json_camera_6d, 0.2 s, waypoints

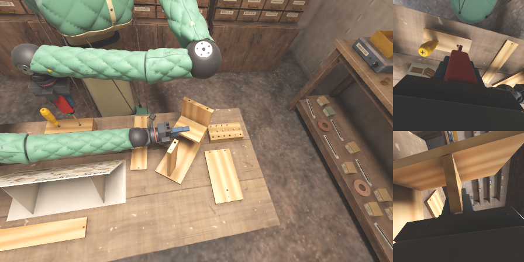R -44 -2 828, 96 -15 24, 13 -51 -85, 16. L -509 -106 739, -13 49 86, 98 -9 20, 42. Base. Camera 868, 13 -51 -85
{"right": {"position": [-0.044, -0.002, 0.828], "rotation": [-0.248, -0.848, 0.468, 0.129, -0.508, -0.852], "gripper": 0.016}, "left": {"position": [-0.509, -0.106, 0.739], "rotation": [-0.174, -0.868, 0.465, 0.976, -0.090, 0.197], "gripper": 0.042}, "base": [0.000, 0.000, 0.000]}

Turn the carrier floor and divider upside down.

{"right": {"position": [-0.044, -0.002, 0.828], "rotation": [-0.248, -0.848, 0.469, 0.128, -0.508, -0.852], "gripper": 0.000}, "left": {"position": [-0.511, -0.102, 0.745], "rotation": [-0.174, -0.868, 0.464, 0.976, -0.090, 0.197], "gripper": 0.032}, "base": [0.000, 0.000, 0.000]}
